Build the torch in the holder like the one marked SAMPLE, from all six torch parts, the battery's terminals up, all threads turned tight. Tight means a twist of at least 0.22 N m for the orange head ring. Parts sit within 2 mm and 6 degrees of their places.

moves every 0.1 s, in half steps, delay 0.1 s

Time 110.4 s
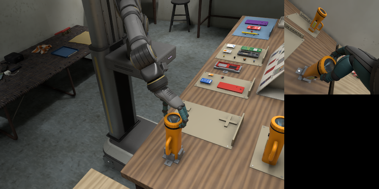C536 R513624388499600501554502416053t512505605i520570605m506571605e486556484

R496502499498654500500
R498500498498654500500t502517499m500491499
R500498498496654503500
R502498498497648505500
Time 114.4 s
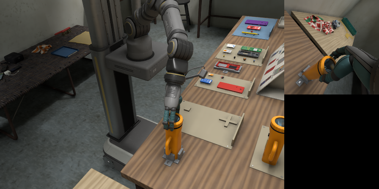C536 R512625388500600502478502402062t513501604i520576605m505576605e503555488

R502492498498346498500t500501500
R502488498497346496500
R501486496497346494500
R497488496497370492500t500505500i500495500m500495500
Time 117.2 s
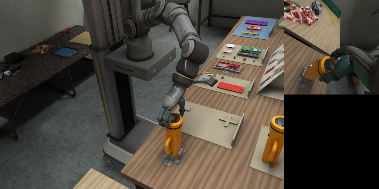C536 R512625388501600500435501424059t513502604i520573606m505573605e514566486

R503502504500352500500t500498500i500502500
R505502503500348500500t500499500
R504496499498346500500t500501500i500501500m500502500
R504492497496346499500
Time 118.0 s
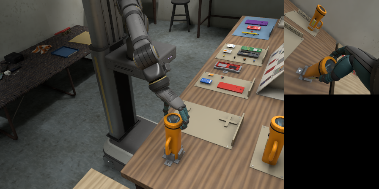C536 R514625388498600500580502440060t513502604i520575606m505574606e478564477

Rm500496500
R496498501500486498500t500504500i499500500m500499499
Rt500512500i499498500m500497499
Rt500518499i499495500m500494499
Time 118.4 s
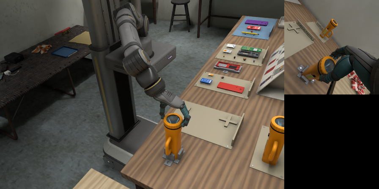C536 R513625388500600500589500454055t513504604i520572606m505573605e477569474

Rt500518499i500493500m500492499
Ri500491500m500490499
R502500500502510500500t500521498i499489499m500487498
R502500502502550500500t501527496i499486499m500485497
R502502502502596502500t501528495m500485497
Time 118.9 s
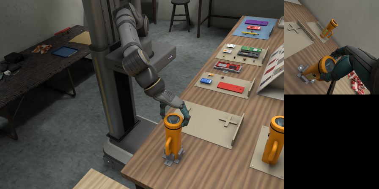C536 R513625388500600500588500452053t513506605i520571606m505572605e477568475

R501502504500632502500t501529495m500485497
R498502502500642502500t502529495
R498500500498622500500
R498498498498598500500
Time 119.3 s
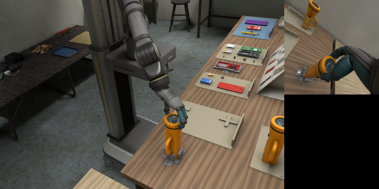C536 R513625389500600502540502408052t513506605i521571606m505572605e488554485

R498498498498578500500
R498498498498566500500
R500498498500552500500
R500498498500540502500
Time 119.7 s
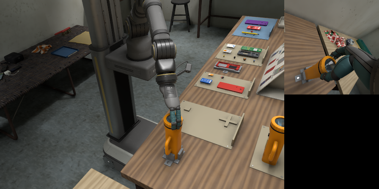C536 R513625388501600500497500400052t513506605i521571606m505572605e500554488

R500500500500528502500
R500500500500524502500
R500500500500522500500
R500500500500522500500
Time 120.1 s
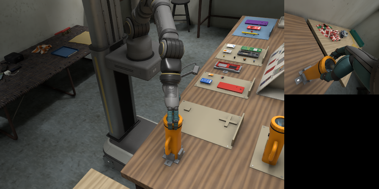C536 R513625388500600500480500402052t513506605i521571606m505572605e505555489

R500498500500522500500
R500498500500522500500
R500498500500522500500
R500498500500522500500
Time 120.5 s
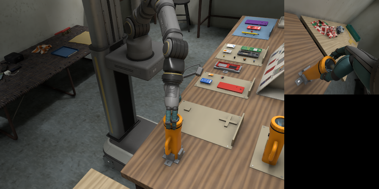C536 R513625388500600500469500405052t513506605i521571606m505572605e508557489

R500500500500522500500
R500500500500522500500
R500500500500522500500
R500498500500522500500
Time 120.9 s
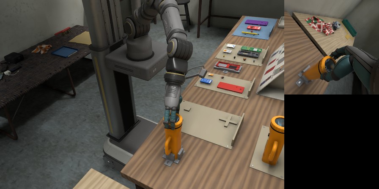C536 R513625388501600500457500410052t513507605i521571606m505572605e511559488

R500498502500522502500
R500500500500522502500
R500500500500522500500
R500500500500524500500
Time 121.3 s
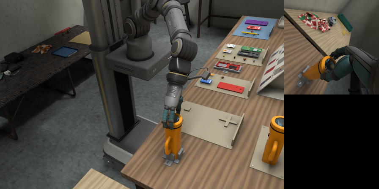C536 R513625388500600500447500415052t513507605i521571606m505572605e513562488

R500500500500536500500t503529495i498486498
R500500500500548500500
R500500500500560500500
R500498500500560500500
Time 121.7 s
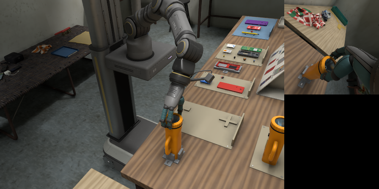C536 R513625388500600500431500427052t513506605i521571605m505572605e515567485

R498500502500544500500
R500500500500496500500
hold
Rt506529495
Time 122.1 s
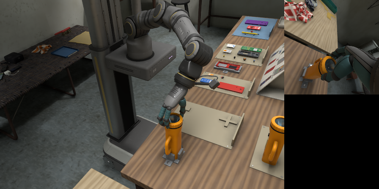C536 R513625388500600500420500440052t511506605i521570605m506572605e515571483

hold
hold
R500498500
hold
R500498500500504500500
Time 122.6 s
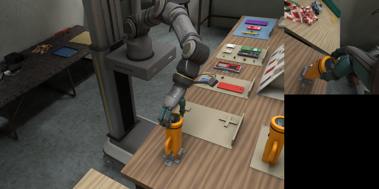C536 R513625388500600500424500435052t514506605i520570605m505571605e515570484

R500498500500508500500
R500498500500512500500
R500498500500514500500
R500500500500516500500
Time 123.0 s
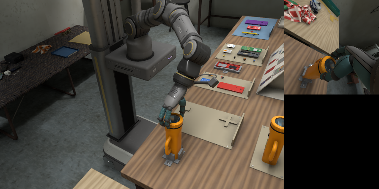C536 R513625388500600500420500440052t513506605i521570605m505572605e515571483

R500498502500516500500
R498500502500514500500
R498500502500510500500
R498498502500508500500
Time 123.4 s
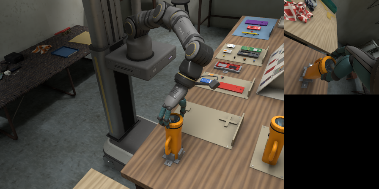C536 R513625388500600500417500445052t511506605i521570605m506572605e515574481

R498498502500508500500
hold
R500498500500500500500t507529495i497487499
hold
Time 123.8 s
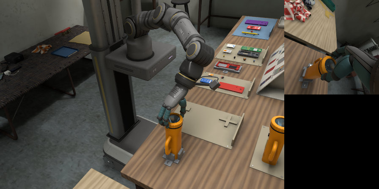C536 R513625388500600500415500447052t511506605i521570605m506572605e515575481

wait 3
Rt505521497i498490499m499489498
Rt502506500i500497500m500497500
Rt500499500i500501500m500501500
Rt500499500i500502500m500501500
Rt501499500i500502500m500502500
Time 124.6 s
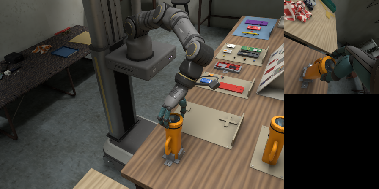C536 R513625388500600500416500446057t511504604i520573605m506574605e515574481

R500500502500500500500t501498500i500502500m500502500
Rt501494500i500506500m500506500
Rt501493500i500508500m500507500
hold
Rt500498500
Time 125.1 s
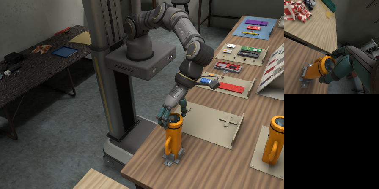C536 R513625388500600500416500445069t512498604i520579606m506580605e515574481

hold
R500498500
R500492500
R500476500
R498460500498500498500
R497450505493496495500
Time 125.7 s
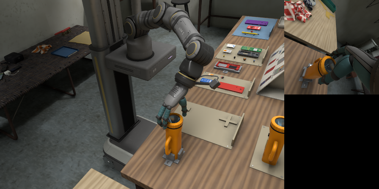C536 R513623388500600500416500445072t512497604i520581606m506581605e514573481

R496450511488492490500
R493452521479484481500
R490454528472480476500
R487456534467478471500
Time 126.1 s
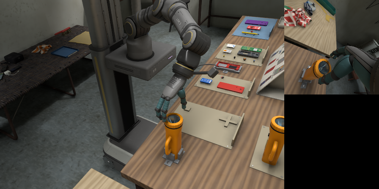C536 R512615389506600492419501441072t512497604i520581606m506581605e515561490

R488458536467476471500
R488460536467476471500
R489464532469478473500
R492470528474482478500
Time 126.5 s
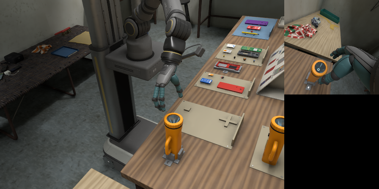C536 R511608395526593475429501430072t512497604i520581606m506581605e509546503

R495478519481486483500
R496488511488492490500
R499494504
hold
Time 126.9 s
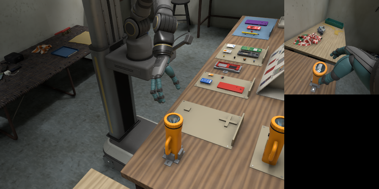C536 R510605397535588469433500426072t512497604i520581606m506581605e504542508

hold
hold
hold
hold
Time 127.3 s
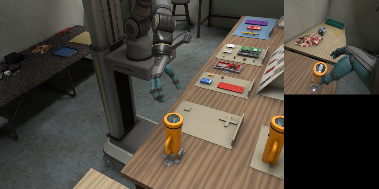C536 R510605397535588468433500426072t512497604i520581606m506581605e504542508

hold
hold
hold
hold
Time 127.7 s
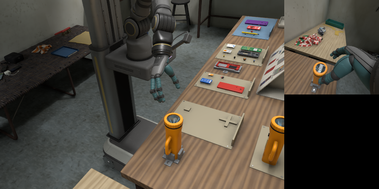C536 R510605397535588468433500426072t512497604i520581606m506581605e504542508

done
